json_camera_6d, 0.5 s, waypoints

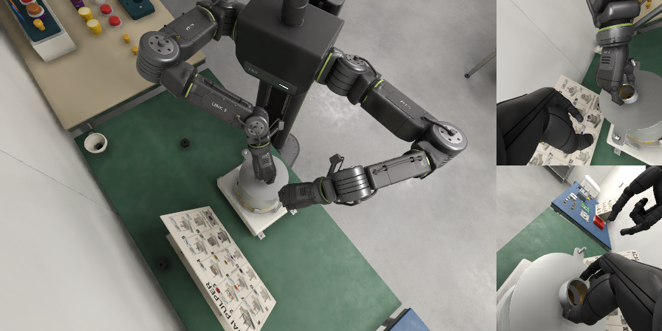R 54 29 887, -8 36 93, 36 88 -31, 25, tips 12 13 105, 12 64 105, 6 38 53, -9 36 47, -18 35 43. L 114 89 772, -8 36 93, 100 2 7, 12, tips 13 -22 105, 13 -57 105, 5 -37 62, -9 -34 55, -18 -32 50. Base. Camera 1844, 7 -36 -93
{"right": {"position": [0.054, 0.029, 0.887], "rotation": [0.928, -0.311, 0.203, 0.362, 0.881, -0.305], "gripper": 0.025, "thumb": [0.012, 0.013, 0.105], "index": [0.012, 0.064, 0.105], "middle": [0.006, 0.038, 0.053], "ring": [-0.009, 0.036, 0.047], "little": [-0.018, 0.035, 0.043]}, "left": {"position": [0.114, 0.089, 0.772], "rotation": [-0.008, -0.935, 0.356, 0.997, 0.019, 0.074], "gripper": 0.012, "thumb": [0.013, -0.022, 0.105], "index": [0.013, -0.057, 0.105], "middle": [0.005, -0.037, 0.062], "ring": [-0.009, -0.034, 0.055], "little": [-0.018, -0.032, 0.050]}, "base": [0.000, 0.000, 0.000]}

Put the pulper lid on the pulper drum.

{"right": {"position": [0.051, 0.029, 0.886], "rotation": [0.928, -0.311, 0.203, 0.362, 0.881, -0.306], "gripper": 0.010, "thumb": [0.015, 0.044, 0.096], "index": [0.016, 0.034, 0.095], "middle": [0.006, 0.038, 0.053], "ring": [-0.009, 0.035, 0.047], "little": [-0.018, 0.035, 0.043]}, "left": {"position": [0.114, 0.088, 0.772], "rotation": [-0.008, -0.934, 0.356, 0.997, 0.019, 0.074], "gripper": 0.011, "thumb": [0.013, -0.022, 0.105], "index": [0.013, -0.056, 0.105], "middle": [0.005, -0.036, 0.062], "ring": [-0.009, -0.034, 0.055], "little": [-0.018, -0.032, 0.049]}, "base": [0.000, 0.000, 0.000]}
